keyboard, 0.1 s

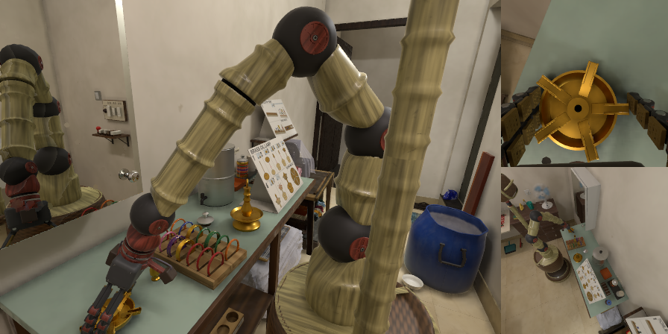R -303 479 452, -43 90 5, 11 1 99, 106. Base. Camera 501, 1 29 96, 100 -2 0

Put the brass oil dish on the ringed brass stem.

> r6 x9
